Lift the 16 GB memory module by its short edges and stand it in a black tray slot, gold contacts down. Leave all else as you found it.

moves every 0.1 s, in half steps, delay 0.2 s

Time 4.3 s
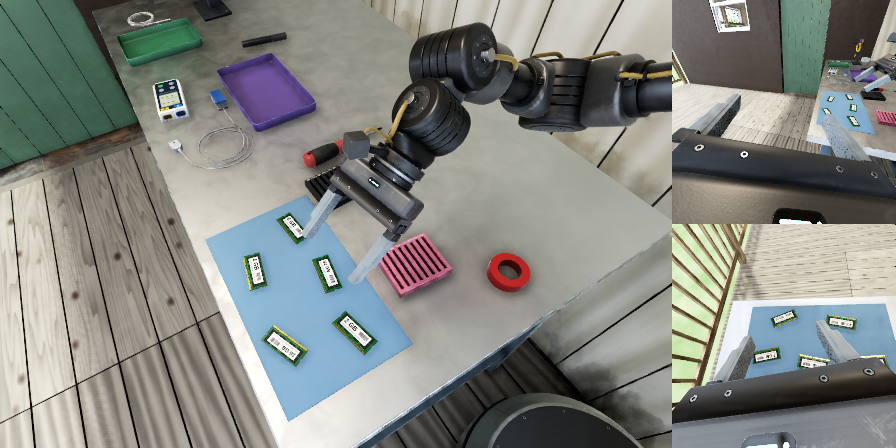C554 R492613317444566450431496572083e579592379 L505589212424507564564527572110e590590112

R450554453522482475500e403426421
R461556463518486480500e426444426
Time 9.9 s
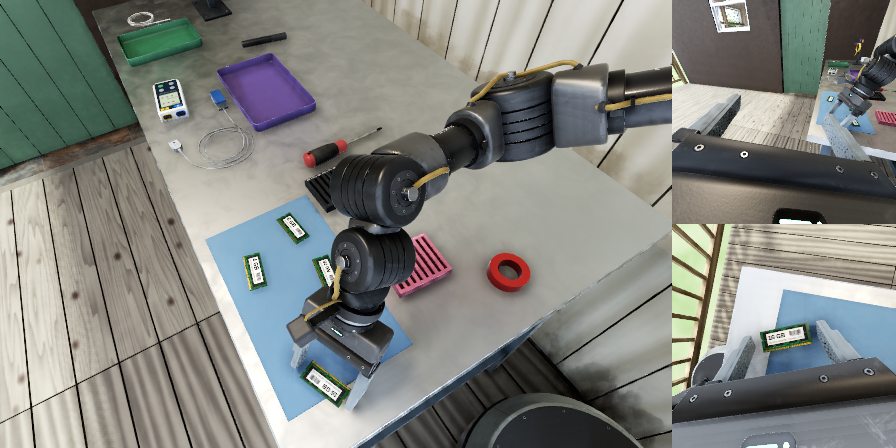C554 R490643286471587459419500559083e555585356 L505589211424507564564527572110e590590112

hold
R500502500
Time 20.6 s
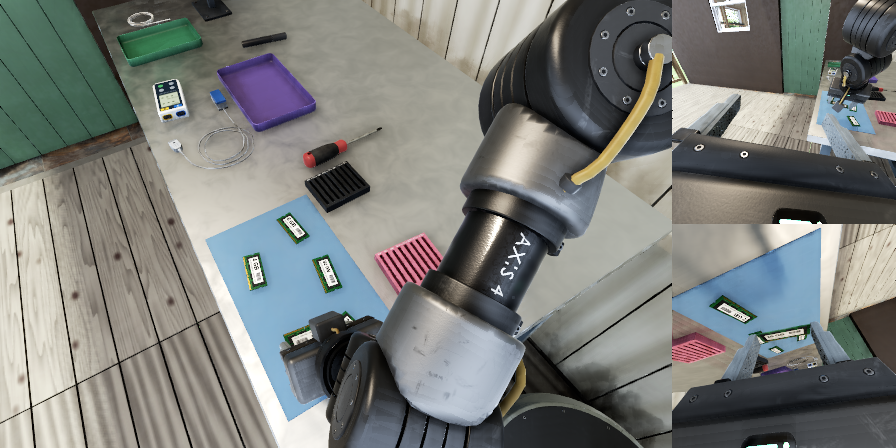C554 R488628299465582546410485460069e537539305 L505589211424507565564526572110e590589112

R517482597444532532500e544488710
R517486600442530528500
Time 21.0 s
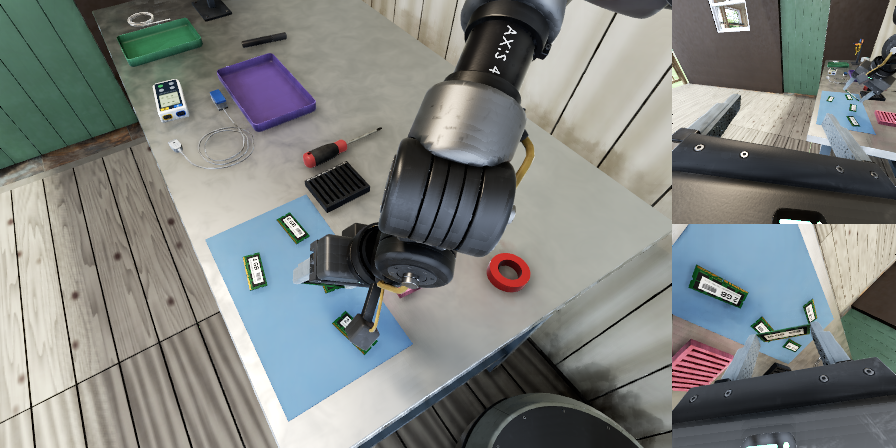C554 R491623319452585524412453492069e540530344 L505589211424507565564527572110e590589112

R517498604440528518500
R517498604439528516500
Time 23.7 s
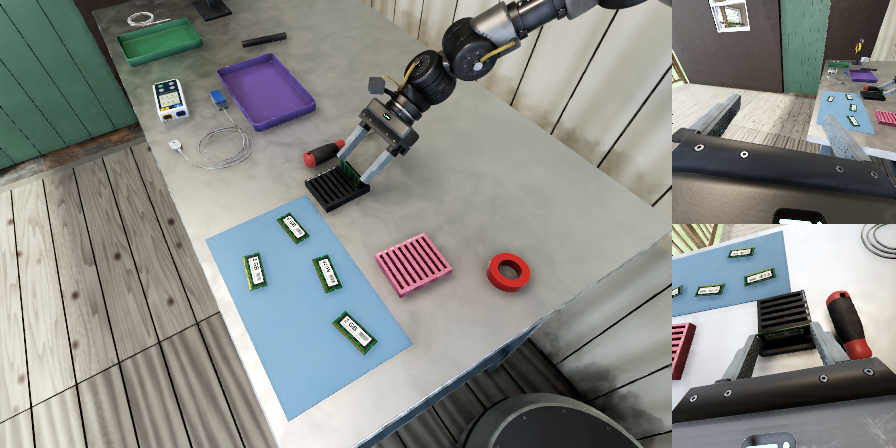C554 R502638385434561456444500583069e600557407 L505589211424507564564527572110e591589112

R500506500
hold
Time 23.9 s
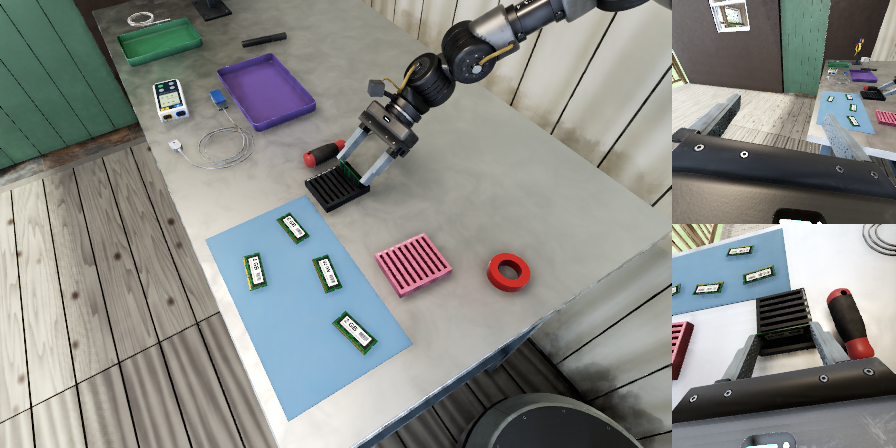C554 R502639385434561456444500583069e599558406 L505589211424507564564527572110e591589112

hold
hold
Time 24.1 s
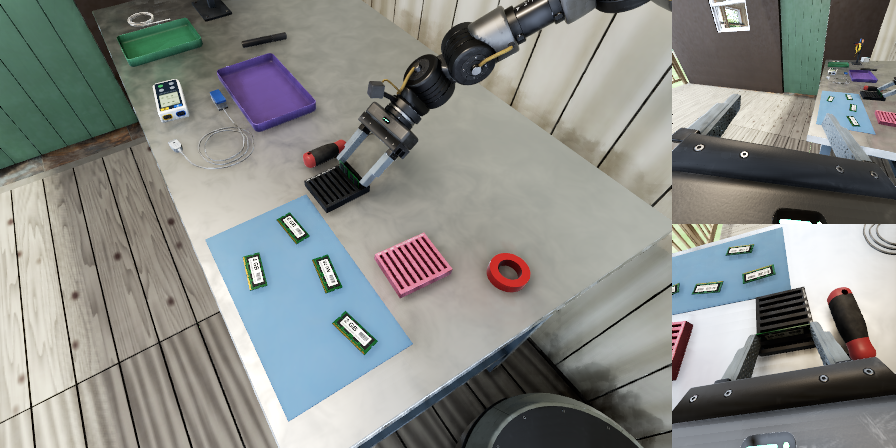C554 R502640385434561456444500583069e599558406 L505589211424507565564527572110e591589112

R502500499500500500513
hold
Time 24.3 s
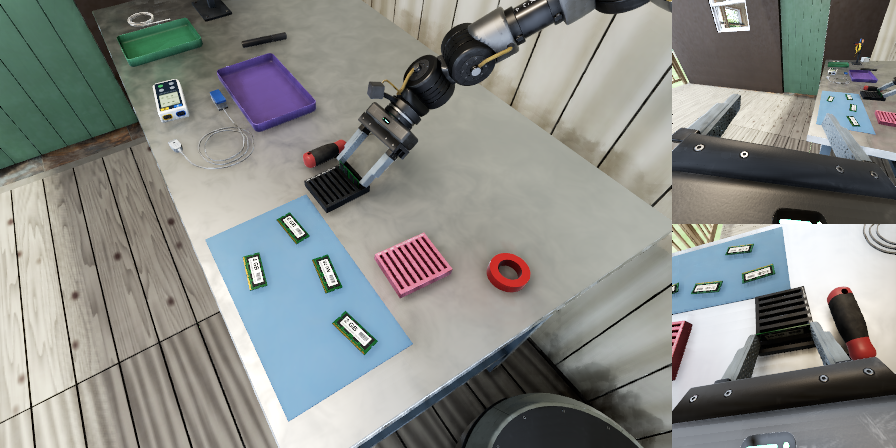C554 R502640385434561456444500583069e599558406 L505589211424507565564527572110e591589112

R500500500
hold
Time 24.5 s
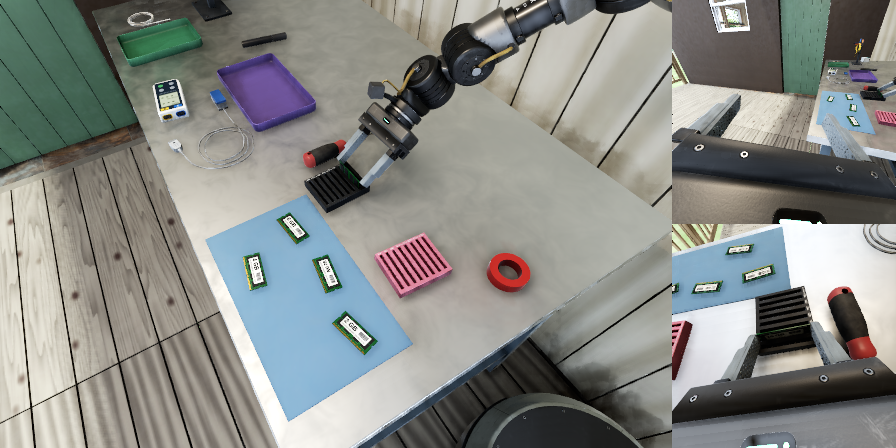C554 R502640384434561456444500583077e599558406 L505589211424507565564527572110e591589112

R501488502
R504468502
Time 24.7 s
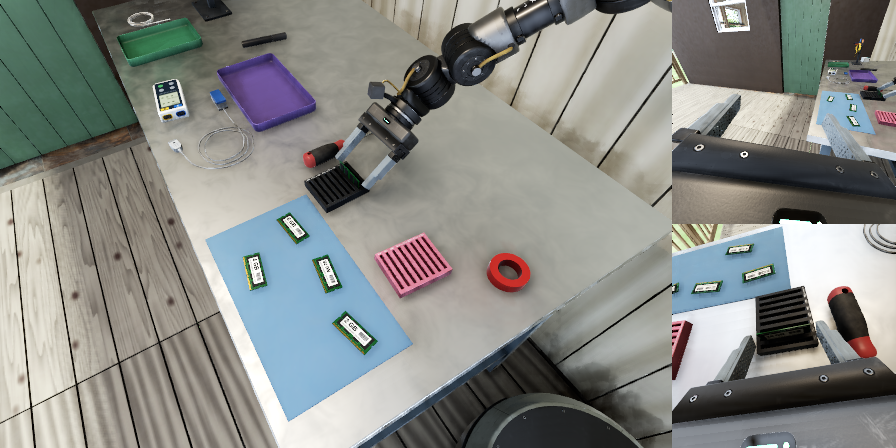C554 R502640385434561456444500583082e599558406 L505589211424507565564527572110e591589112

R512442509
R527418517
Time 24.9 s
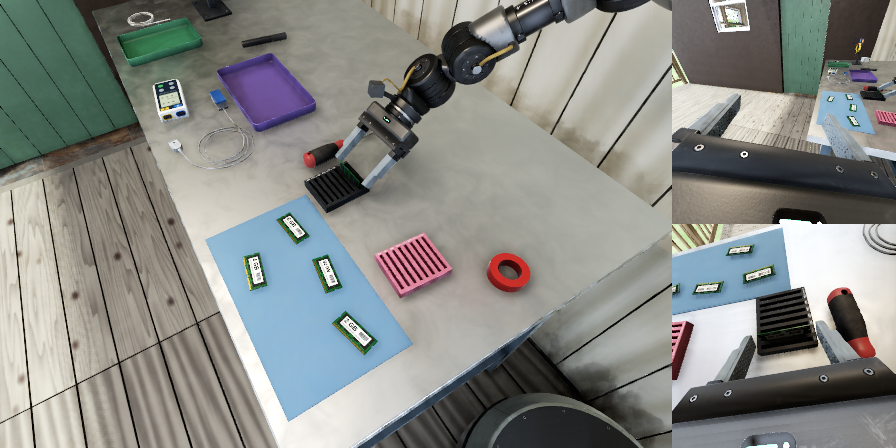C554 R502639385434561456444500583082e600558406 L505589211424507564564527572110e591589112

R535414523500500500528
R537426522
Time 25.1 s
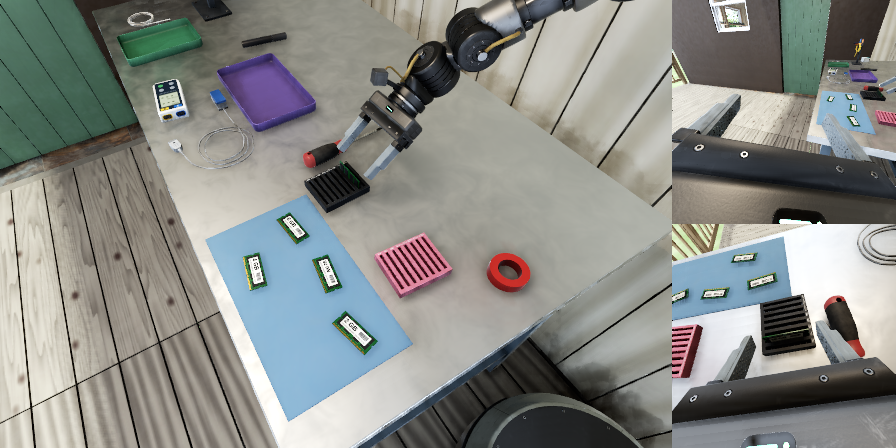C554 R504632386434561456445500583082e602555408 L505589211424507565564527572110e591589112

R531446521
R522464517
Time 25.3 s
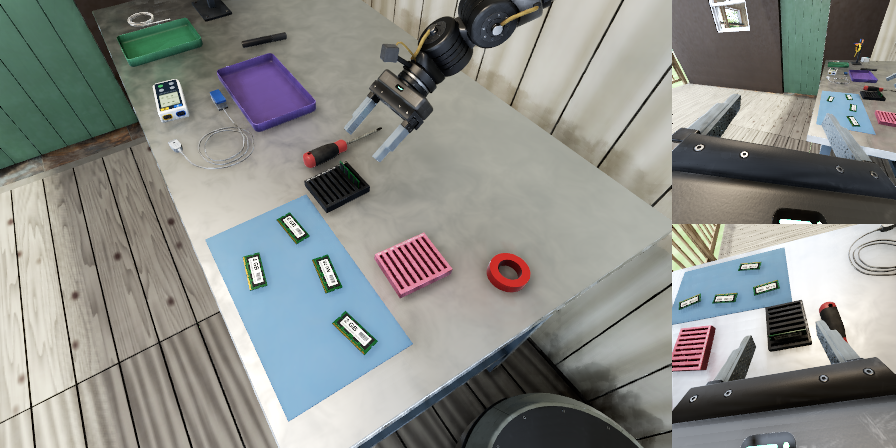C554 R508623388434561456445500583085e609550410 L505589211424507565564527572110e590589112

R513478511
hold
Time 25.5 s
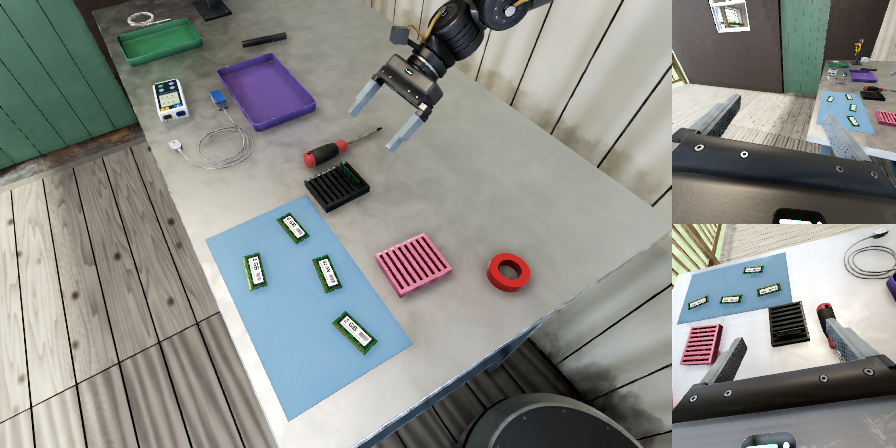C554 R511618390434561456445500583110e614547412 L505589211424507565564527572110e591589112

hold
hold
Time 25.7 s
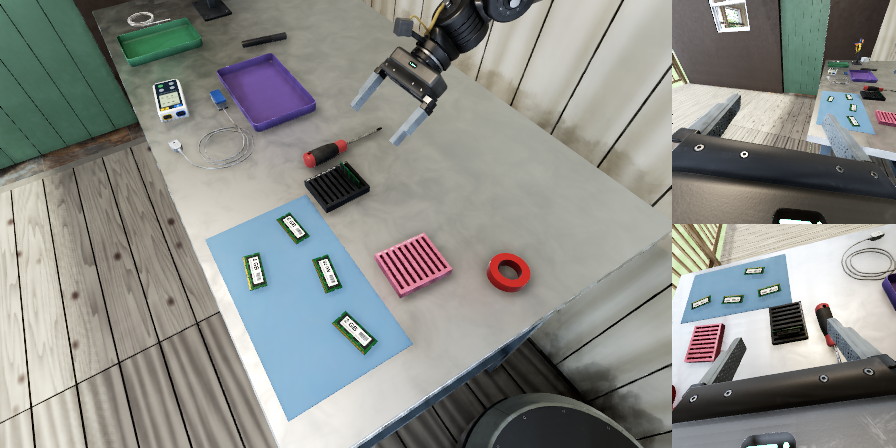C554 R512616391434561456445500583110e616546412 L505589211424507565564527572110e591589112

hold
hold
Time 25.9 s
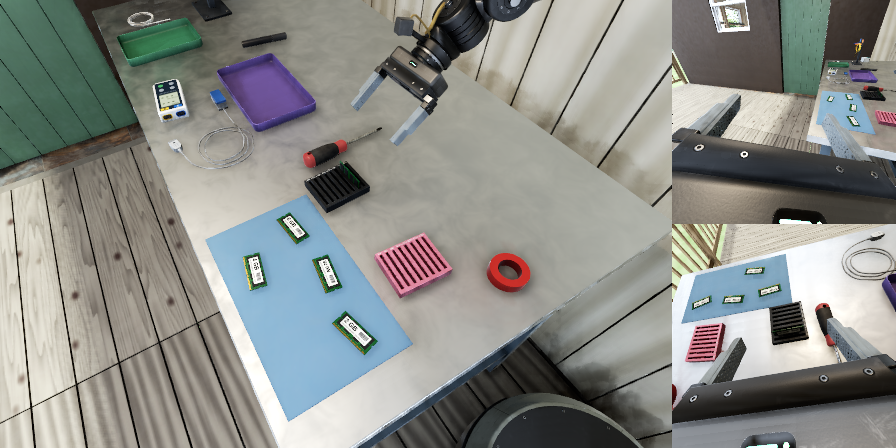C554 R512616391434561456445500583110e616546412 L505589211424507564564527572110e591589112

hold
hold
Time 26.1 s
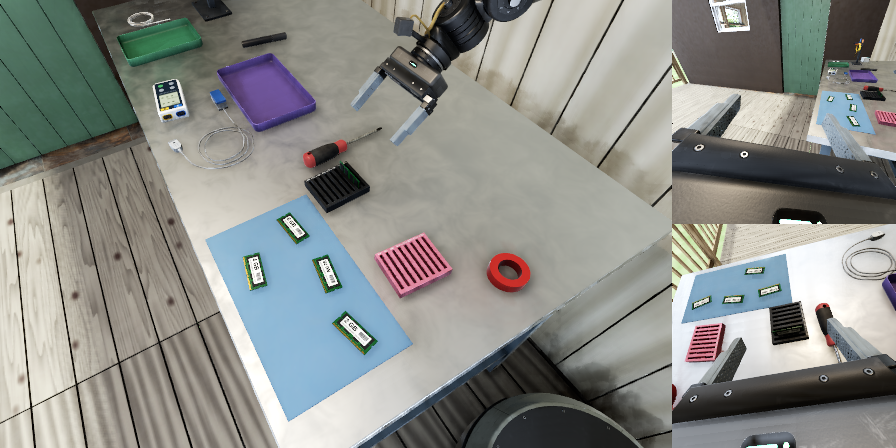C554 R512616391434561456444500583110e616546412 L505589211424507564564527572110e591589112

hold
hold
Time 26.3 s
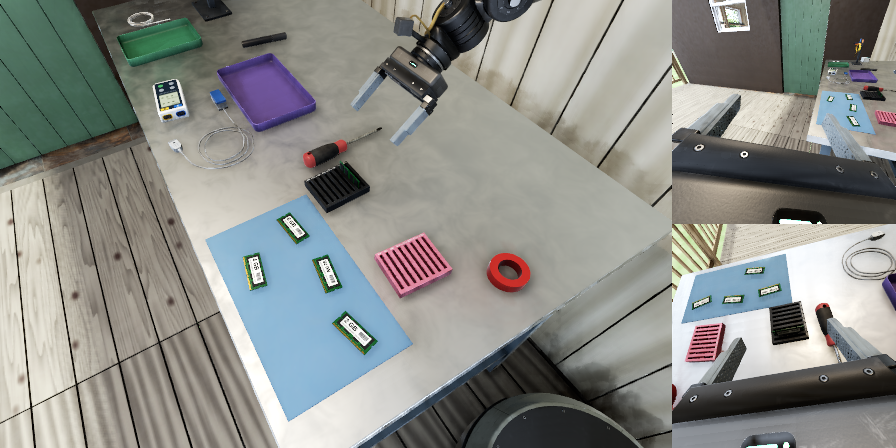C554 R512616391434561456444500583110e616546412 L505589211424507565564527572110e591589112

hold
hold
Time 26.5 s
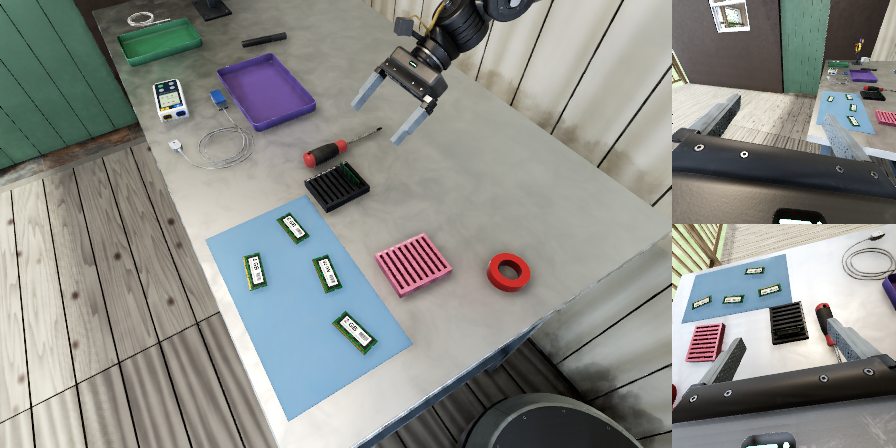C554 R512616391434561456445500583110e616546412 L505589211424507565564527572110e591589112

done
